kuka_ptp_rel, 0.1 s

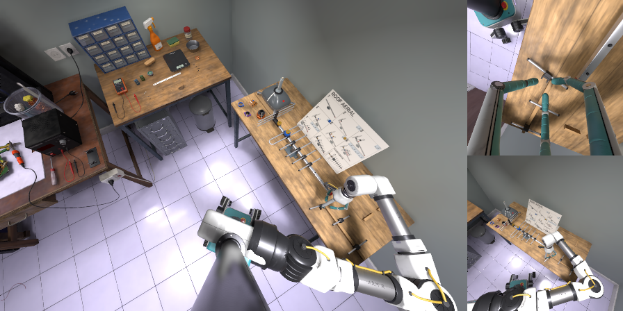R joints 55 89 -60 115 -95 93 -109, 328 -434 79, -16 -8 -98, 70 -71 -5, 34, tips 0 -23 200, 20 12 200, -20 12 199. Torso joints 335. Base. Camera 68 9 1035, 34 14 -93, 36 -93 -1

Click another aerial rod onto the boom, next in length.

PTP_REL {A1 -0.33, A2 -1.06, A3 -0.11, A4 -0.19, A5 -0.99, A6 0.77, A7 -3.25}
GRIP(33.5)
